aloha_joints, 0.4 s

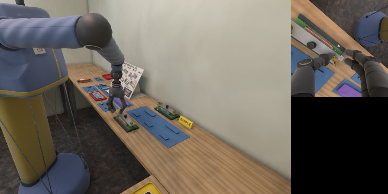R joints 97 11 -114 116 -67 -3 22, 564 71 869, -1 0 -100, -99 17 1, 35, tips 0 -31 177, 15 27 178, -15 27 178. Torso joints 741. Base. Camera 905 -871 1422, -14 90 -41, 98 17 5
[1.690, 0.200, -1.983, 2.026, -1.174, -0.053, 0.385, 0.23, 0.000, -0.031, 0.177, 0.015, 0.027, 0.178, -0.015, 0.027, 0.178, 0.741, 0.000, 0.000, 0.000]

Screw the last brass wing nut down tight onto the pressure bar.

[1.699, 0.175, -1.984, 1.975, -1.169, -0.023, 0.363, 0.21, 0.000, -0.028, 0.177, 0.015, 0.027, 0.178, -0.015, 0.027, 0.178, 0.739, 0.000, 0.000, 0.000]
